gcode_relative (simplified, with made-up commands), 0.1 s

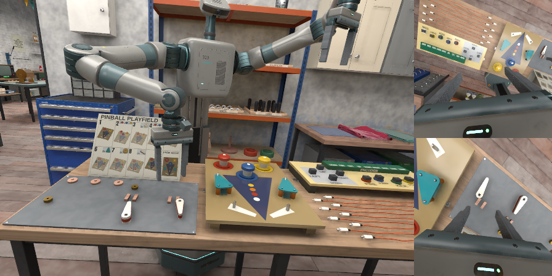R 525 -374 110, 0 0 -100, -3 -100 0, 76. L 631 230 533, 0 0 -100, 0 -100 0, 128. Base. Camera 1130 -599 452, -82 48 -30, 48 87 7

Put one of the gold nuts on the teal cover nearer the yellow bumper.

T1 G91 G1 X-9.3 Y-22.3 Z0.0 A0.1 B-0.1 C3.4 S76.1
